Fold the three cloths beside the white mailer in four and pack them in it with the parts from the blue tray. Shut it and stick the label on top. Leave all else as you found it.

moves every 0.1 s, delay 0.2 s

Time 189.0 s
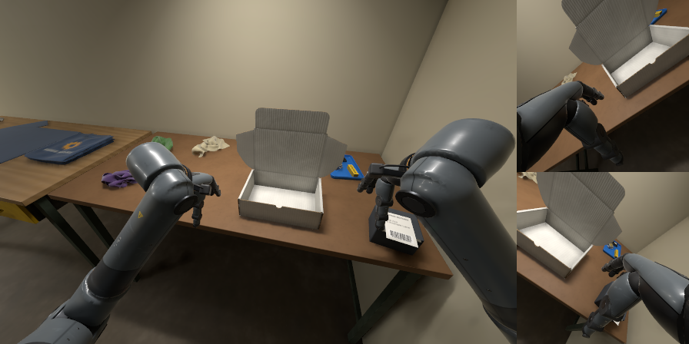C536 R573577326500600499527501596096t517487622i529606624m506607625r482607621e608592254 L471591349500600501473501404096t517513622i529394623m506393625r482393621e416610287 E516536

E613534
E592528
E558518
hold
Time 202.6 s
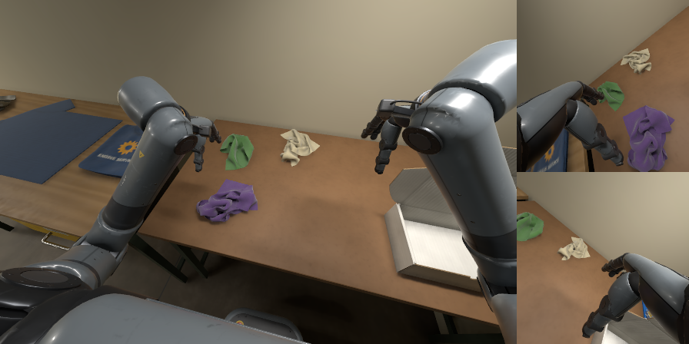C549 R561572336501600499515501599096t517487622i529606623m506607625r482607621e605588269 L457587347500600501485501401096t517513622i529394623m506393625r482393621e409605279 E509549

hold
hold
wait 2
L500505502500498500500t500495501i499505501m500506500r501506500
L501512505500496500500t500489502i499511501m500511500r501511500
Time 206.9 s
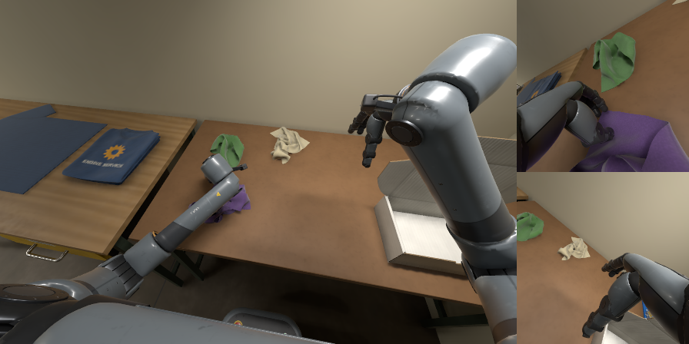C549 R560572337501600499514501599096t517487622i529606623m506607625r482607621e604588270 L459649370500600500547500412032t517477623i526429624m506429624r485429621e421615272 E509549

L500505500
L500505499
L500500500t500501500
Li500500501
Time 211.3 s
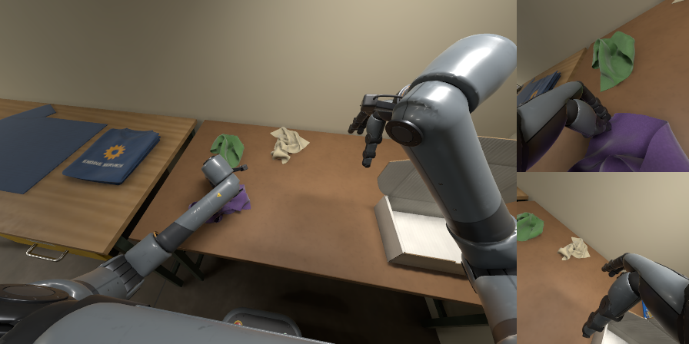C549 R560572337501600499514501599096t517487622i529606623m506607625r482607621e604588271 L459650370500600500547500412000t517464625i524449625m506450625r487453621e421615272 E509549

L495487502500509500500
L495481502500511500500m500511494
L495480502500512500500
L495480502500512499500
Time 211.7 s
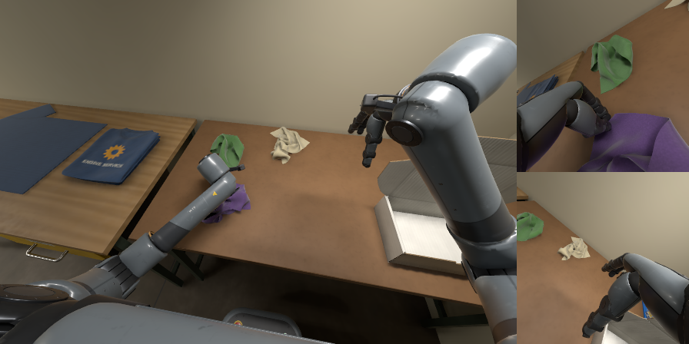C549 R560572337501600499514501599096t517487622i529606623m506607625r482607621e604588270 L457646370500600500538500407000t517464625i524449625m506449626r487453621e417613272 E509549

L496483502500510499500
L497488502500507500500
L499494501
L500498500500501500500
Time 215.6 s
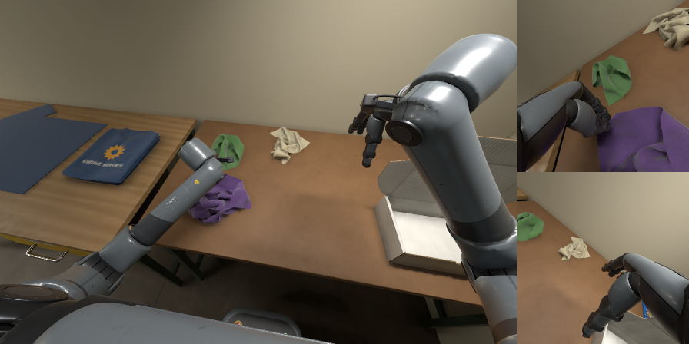C549 R560572337501600499514501599096t517487622i529606623m506607625r482607621e604588270 L456630371500600503518503402000t517464625i524449625m506449626r487453621e411610273 E509549

L508461497505505500500
L509462497505506501500
L510463497505506501500
L510464496505505501500
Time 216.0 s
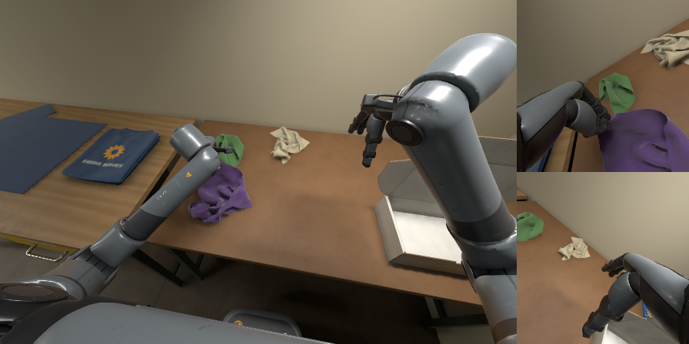C549 R560572337501600499514501599096t517487622i529606623m506607625r482607621e604588270 L459613370500599511509511401000t517464625i524449625m506449626r487453621e409607276 E509549

L511465496506506500500
L512466496506506499500
L514467496507506499500
L516468495507507499500
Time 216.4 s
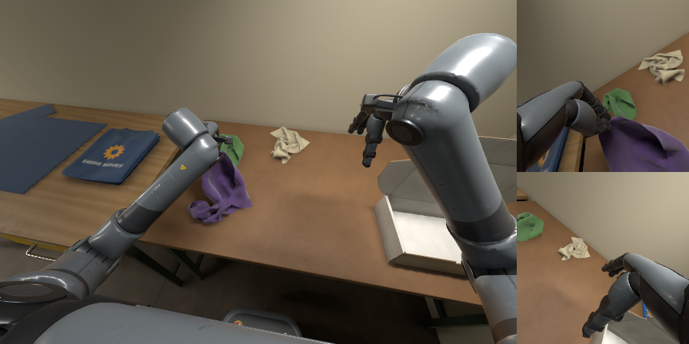C549 R560572337501600499514501599096t517487622i529606623m506607625r482607621e604588270 L464598368501598520501520402000t517464625i524449625m506449626r487453621e410605280 E509549

L519469495507507499500
L521469494507507499500e504492513
L523469494507507499500
L524470494507507499500
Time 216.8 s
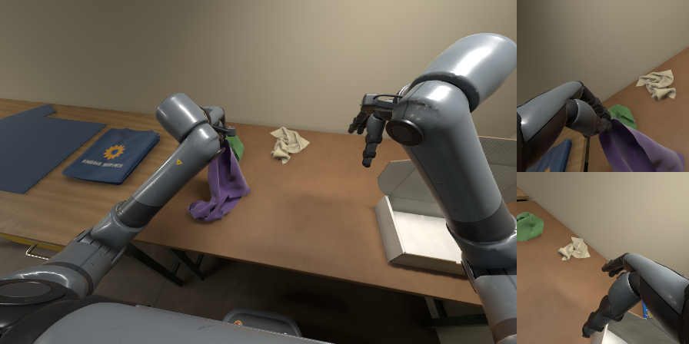C549 R560572337501600499514501599096t517487622i529606623m506607625r482607621e604588270 L472585366504595530491530405000t517464625i524449625m506449626r487453621e411602285 E509549

L526472494506507499500
L528472493506507499500
L530472493507507498500
L532474492507507498500
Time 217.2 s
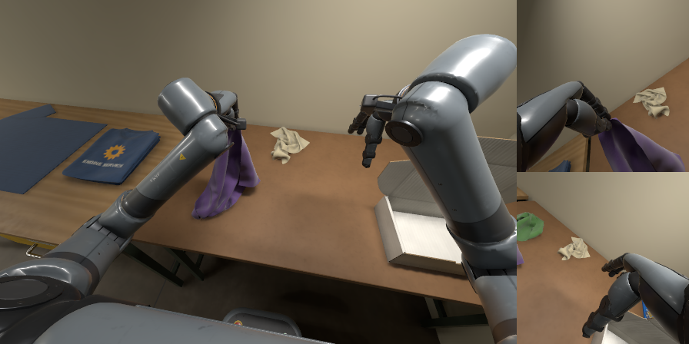C549 R560572337501600499514501599096t517487622i529606623m506607625r482607621e604588270 L483572364509592538482539410000t517464625i524449625m506449626r487453621e416599293 E509549

L531475492507507499500
L526480494506506499500
L519487496504504499500
L510493498502502499500
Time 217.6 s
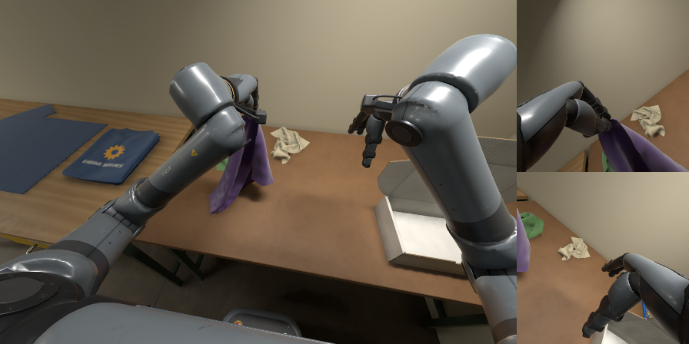C549 R560572337501600499514501599096t517487622i529606623m506607625r482607621e604588270 L497561361515587547474549417000t517464625i524449625m506449626r487453621e422596300 E509549

hold
hold
hold
L500500499
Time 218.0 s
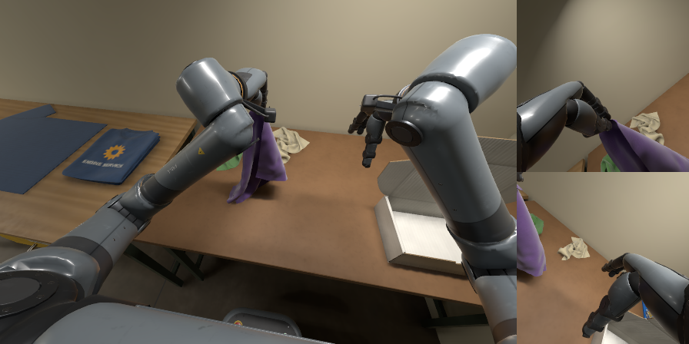C549 R560572337501600499514501599096t517487622i529606623m506607625r482607621e604588270 L499560361516587547473550417000t517464625i524449625m506449626r487453621e424595301 E509549

hold
hold
hold
hold
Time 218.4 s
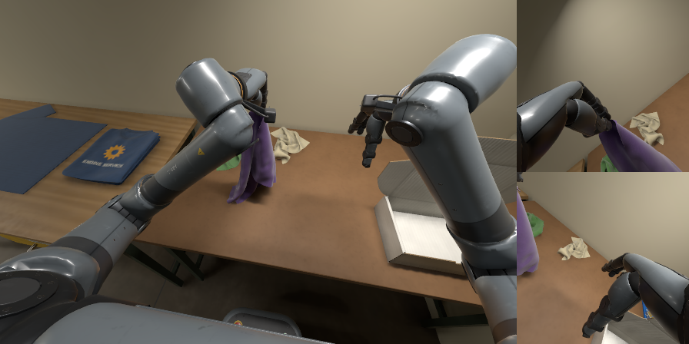C549 R560572337501600499514501599096t517487622i529606623m506607625r482607621e604588270 L499560361516587547473550417000t517464625i524449625m506449626r487453621e424595301 E509549

hold
hold
hold
hold
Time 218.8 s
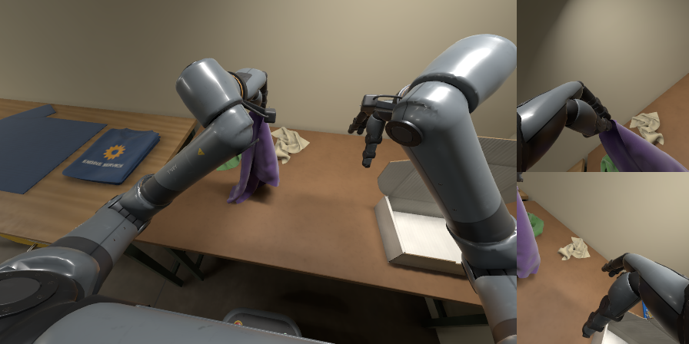C549 R560572337501600499514501599096t517487622i529606623m506607625r482607621e604588270 L499560361516587547474550417000t517464625i524449625m506449626r487453621e424595301 E509549

hold
hold
hold
hold
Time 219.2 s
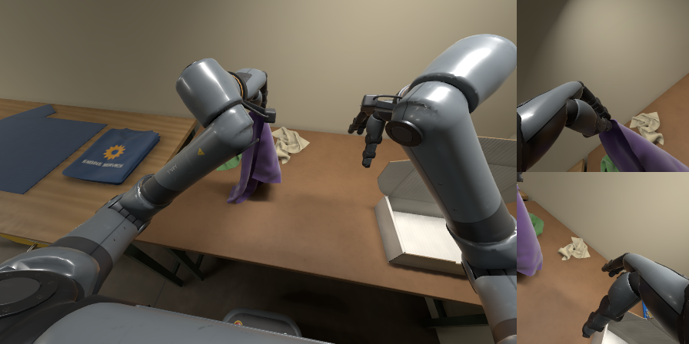C549 R560572337501600499514501599096t517487622i529606623m506607625r482607621e604588270 L499560361516587547474550417000t517464625i524449625m506449626r487453621e424595301 E509549

hold
hold
hold
hold
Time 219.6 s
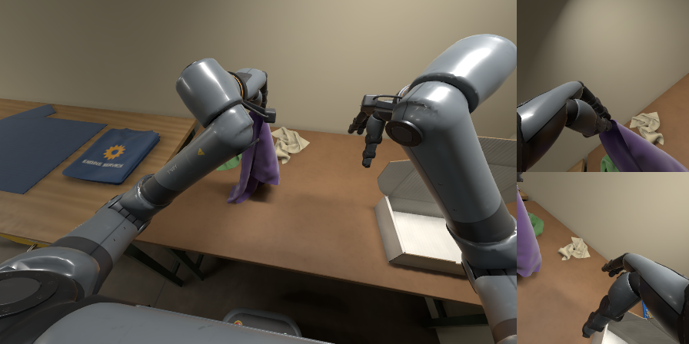C549 R560572337501600499514501599096t517487622i529606623m506607625r482607621e604588270 L499560361516587547474550417000t517464625i524449625m506449626r487453621e424595301 E509549

hold
hold
hold
hold
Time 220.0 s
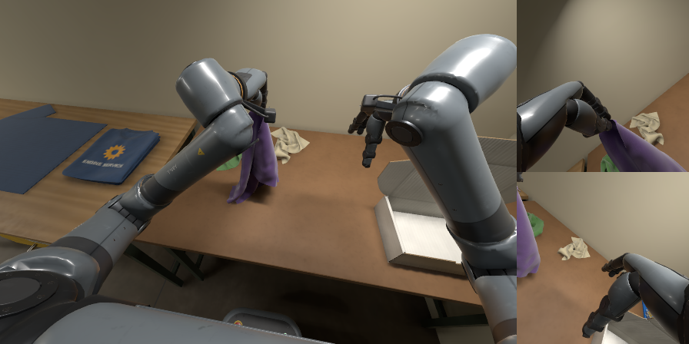C549 R560572337501600499514501599096t517487622i529606623m506607625r482607621e604588270 L499560361516587547473550417000t517464625i524449625m506449626r487453621e424595301 E509549

hold
hold
hold
hold
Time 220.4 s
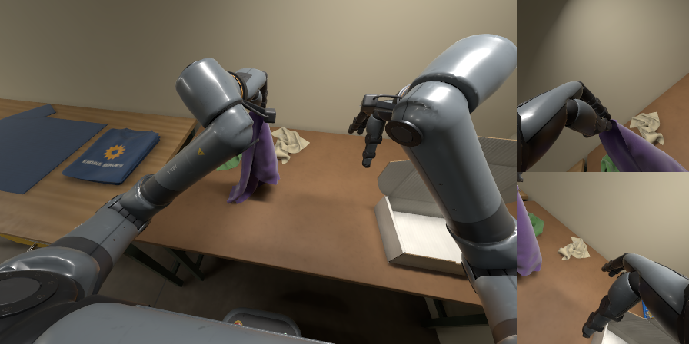C549 R560572337501600499514501599096t517487622i529606623m506607625r482607621e604588270 L499560361516587547474550417000t517464625i524449625m506449626r487453621e424595301 E509549

hold
hold
hold
hold
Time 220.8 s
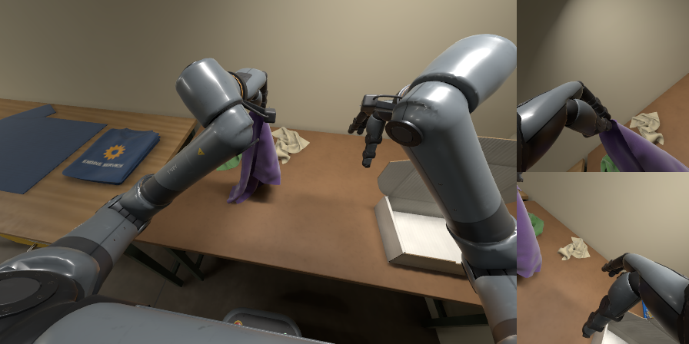C549 R560572337501600499514501599096t517487622i529606623m506607625r482607621e604588270 L499560361516587547473550417000t517464625i524449625m506449626r487453621e424595301 E509549

hold
hold
hold
hold
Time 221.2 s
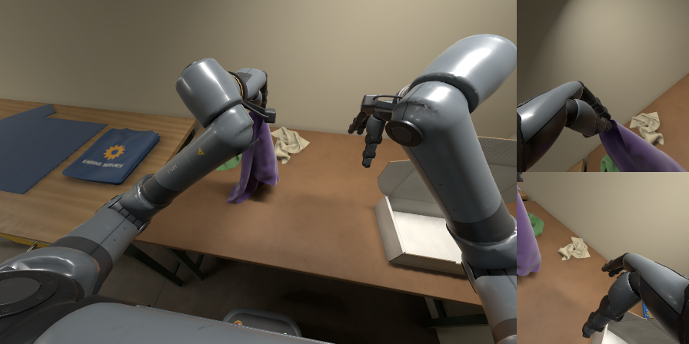C549 R560572337501600499514501599096t517487622i529606623m506607625r482607621e604588270 L499560361516587547473550417000t517464625i524449625m506449626r487453621e424595301 E509549

hold
hold
hold
hold
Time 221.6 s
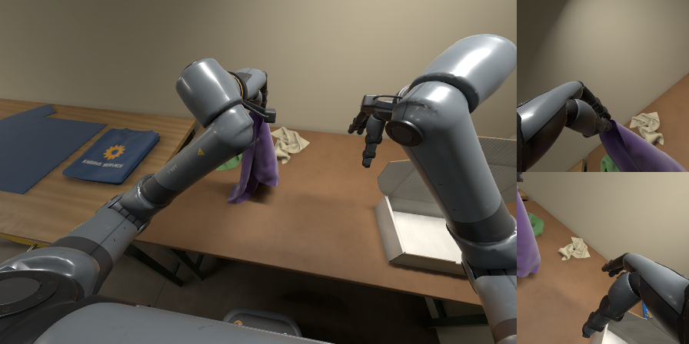C549 R560572337501600499514501599096t517487622i529606623m506607625r482607621e604588270 L499560361516587547473550417000t517464625i524449625m506449626r487453621e424595301 E509549

hold
hold
hold
hold
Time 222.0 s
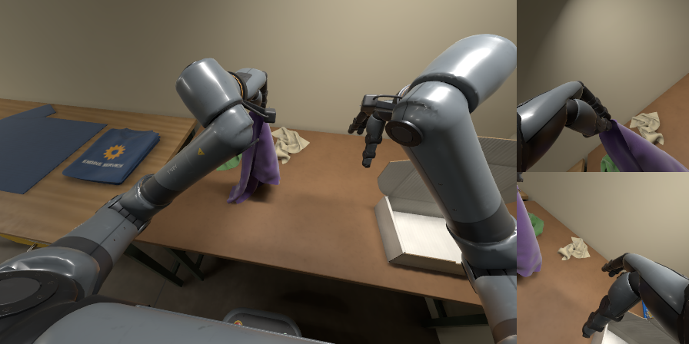C549 R560572337501600499514501599096t517487622i529606623m506607625r482607621e604588270 L499560361516587547473550417000t517464625i524449625m506449626r487453621e424595301 E509549

hold
hold
hold
hold
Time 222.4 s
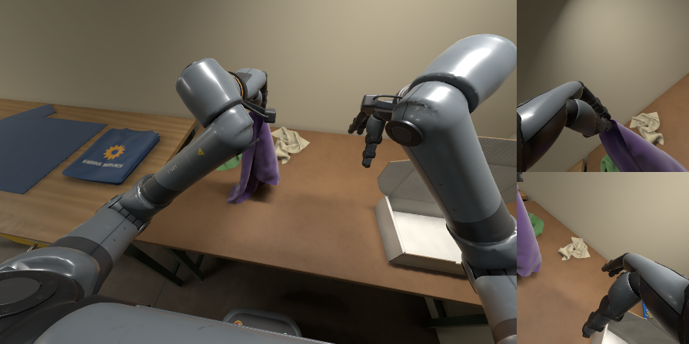C549 R560572337501600499514501599096t517487622i529606623m506607625r482607621e604588270 L499560361516587547473550417000t517464625i524449625m506449626r487453621e424595301 E509549

hold
hold
hold
hold
hold
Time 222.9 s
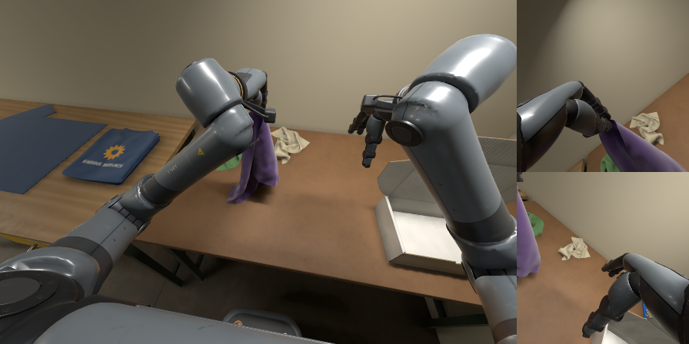C549 R560572337501600499514501599096t517487622i529606623m506607625r482607621e604588270 L499560361516587547473550417000t517464625i524449625m506449626r487453621e424595301 E509549

hold
hold
hold
hold
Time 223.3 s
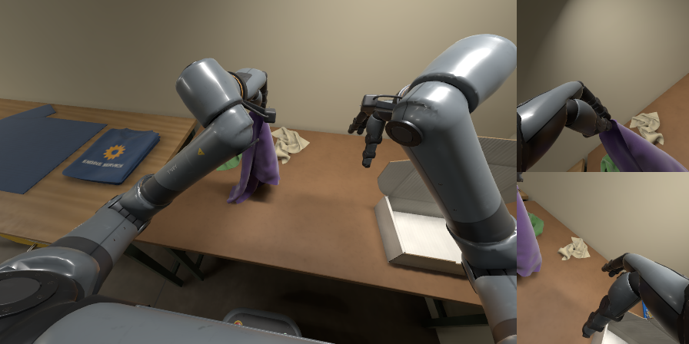C549 R560572337501600499514501599096t517487622i529606623m506607625r482607621e604588270 L499560361516587547473550417000t517464625i524449625m506449626r487453621e424595301 E509549

hold
hold
hold
hold
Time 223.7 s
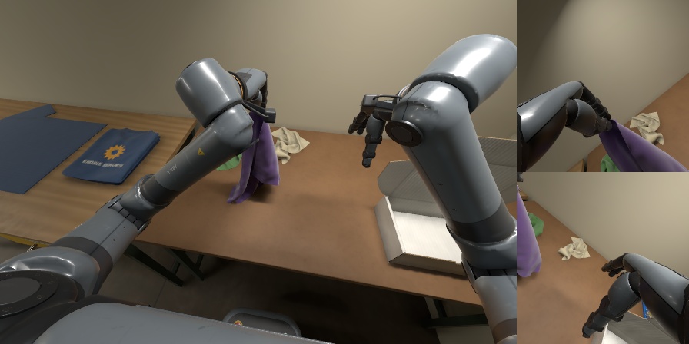C549 R560572337501600499514501599096t517487622i529606623m506607625r482607621e604588270 L499560361516587547473550417000t517464625i524449625m506449626r487453621e424595301 E509549

hold
hold
hold
hold
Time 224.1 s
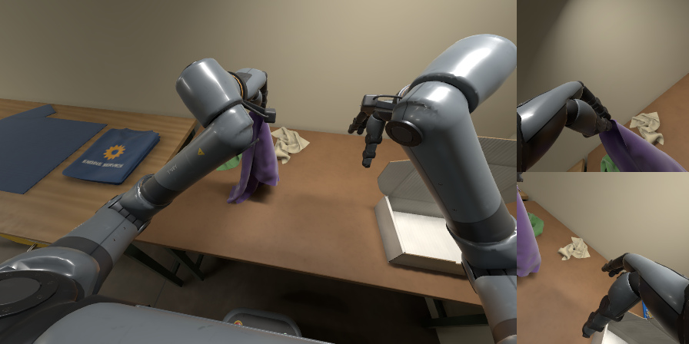C549 R560572337501600499514501599096t517487622i529606623m506607625r482607621e604588270 L499560361516587547473550417000t517464625i524449625m506449626r487453621e424595301 E509549

hold
hold
hold
hold
hold
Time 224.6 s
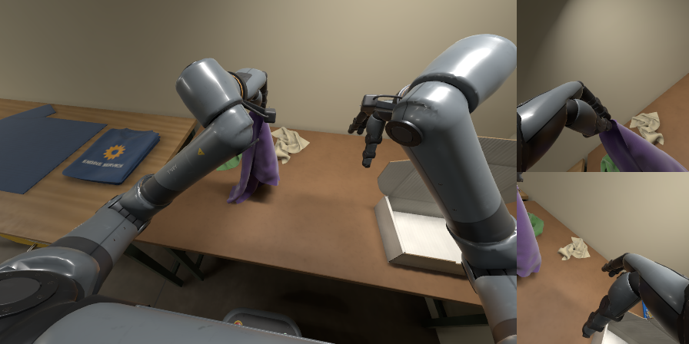C549 R560572337501600499514501599096t517487622i529606623m506607625r482607621e604588270 L499560361516587547473550417000t517464625i524449625m506449626r487453621e424595301 E509549

hold
L503490499503502499500
L507479499506504497500
L512467497509506495500
L515459496512508494500e504489510
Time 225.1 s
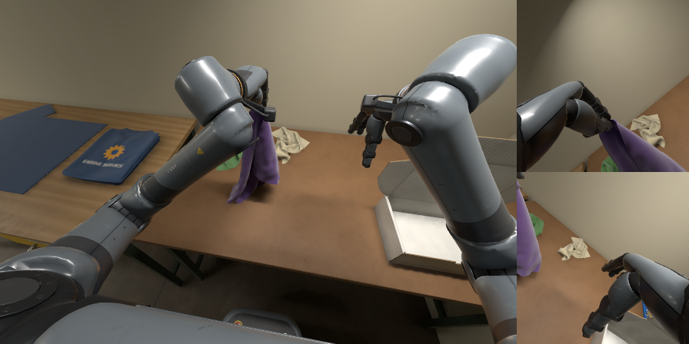C549 R560572337501600499514501599096t517487622i529606623m506607625r482607621e604588270 L501554361520583552472555422000t517464625i524449625m506449626r487453621e425594302 E509549

L516455496514509494500
L515456497514509494500
L515456497513508493500
L516456497513508493500
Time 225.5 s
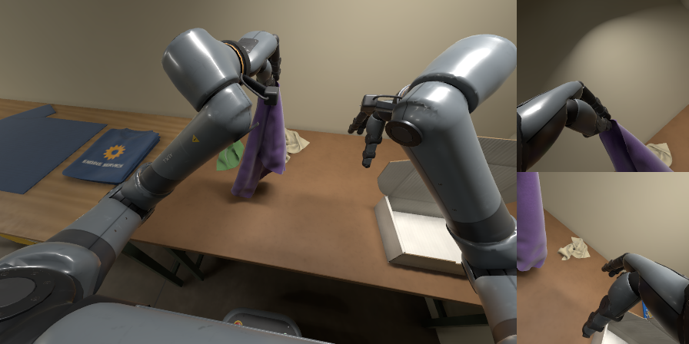C549 R560572337501600499514501599096t517487622i529606623m506607625r482607621e604588270 L508537360532572562468570436000t518463625i524448625m506449626r487453621e427589306 E509549

L513465497511507495500
L509475498508505496500
L504487499504503497500
hold
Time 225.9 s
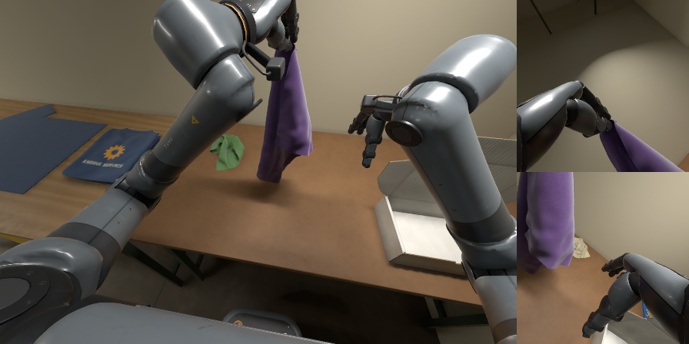C549 R560573337501600499514501599096t517487622i529606623m506607625r482607621e604588270 L514520358544558569468582452000t518463625i524448625m506449626r487453621e431585310 E509549

hold
hold
hold
hold
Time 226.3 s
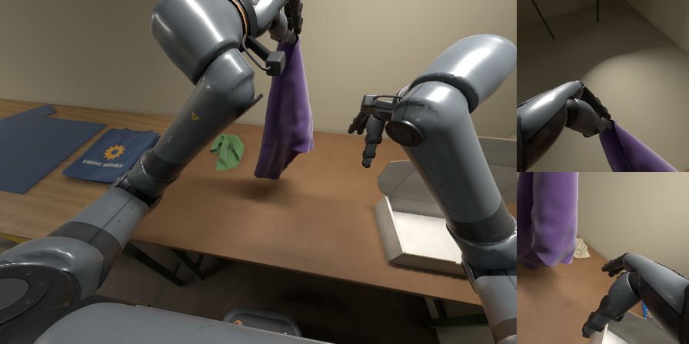C549 R560572337501600499514501599096t517487622i529606623m506607625r482607621e604588270 L514520359545557569469582452000t518463625i524448625m506449626r487453621e431586310 E509549

hold
hold
hold
hold
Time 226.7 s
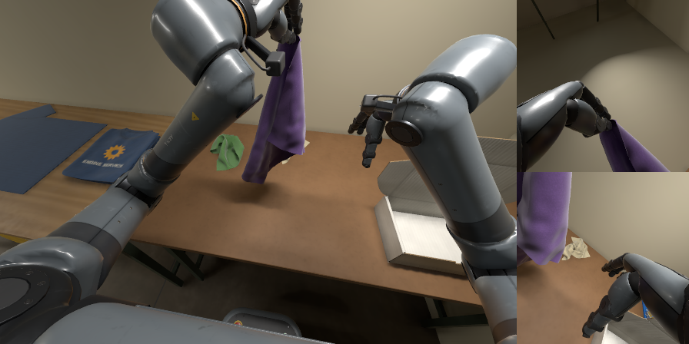C549 R560572337501600499514501599096t517487622i529606623m506607625r482607621e604588270 L514520359545557569469582452000t518463625i524448625m506449626r487453621e431586310 E509549

hold
hold
hold
hold
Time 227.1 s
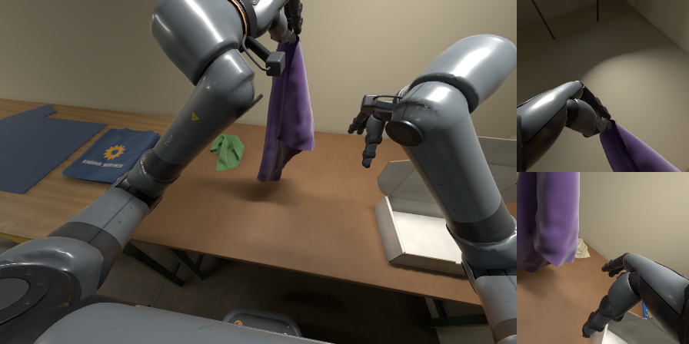C549 R560572337501600499514501599096t517487622i529606623m506607625r482607621e604588270 L514520359545557569469582452000t518463625i524448625m506449626r487453621e431586310 E509549

hold
hold
hold
L500499499
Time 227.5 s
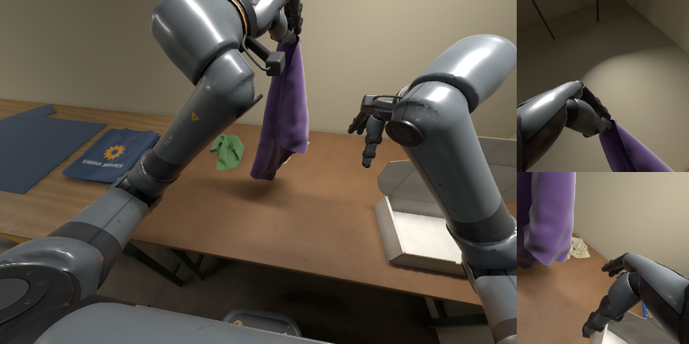C549 R560572337501600499514501599096t517487622i529606623m506607625r482607621e604588270 L514520359545557569469582452000t518463625i524448625m506449626r487453621e431586310 E509549

hold
hold
L500500500
hold
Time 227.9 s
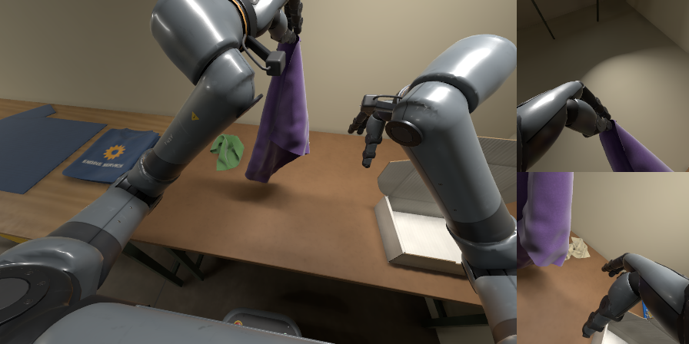C549 R560572337501600499514501599096t517487622i529606623m506607625r482607621e604588270 L514520358545557569469582452000t518463625i524448625m506449626r487453621e431585310 E509549

hold
hold
hold
hold
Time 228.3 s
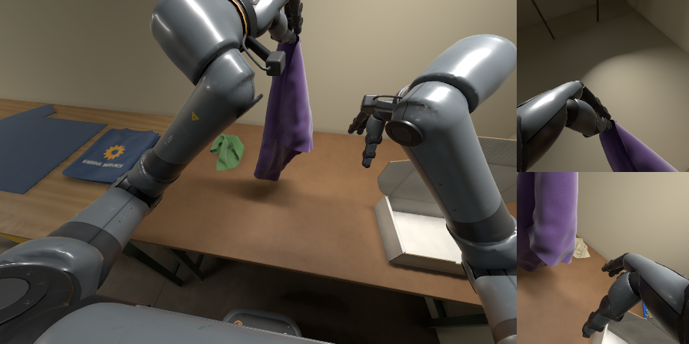C549 R560572337501600499514501599096t517487622i529606623m506607625r482607621e604588270 L514520358545557569469582452000t518463625i524448625m506449626r487453621e431586310 E509549

hold
hold
hold
hold
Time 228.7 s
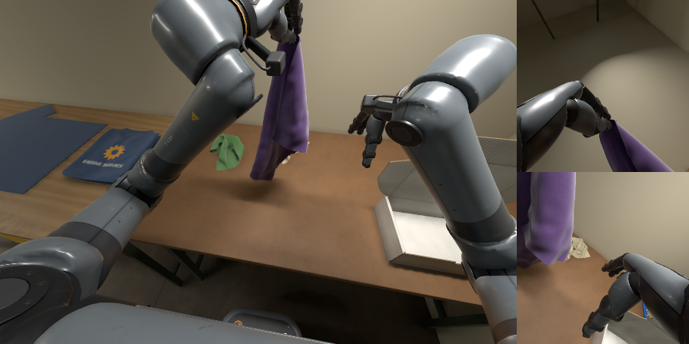C549 R560572337501600499514501599096t517487622i529606623m506607625r482607621e604588270 L514520358545557569469582452000t518463625i524448625m506449626r487453621e431586310 E509549

hold
hold
hold
hold
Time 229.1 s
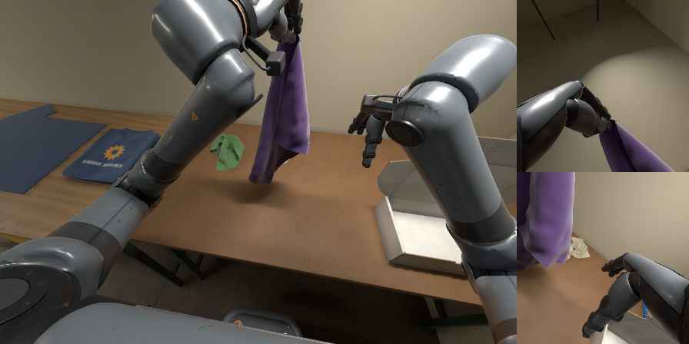C549 R560572337501600499514501599096t517487622i529606623m506607625r482607621e604588270 L514520358545557569469582452000t518463625i524448625m506449626r487453621e431586310 E509549

hold
hold
hold
hold
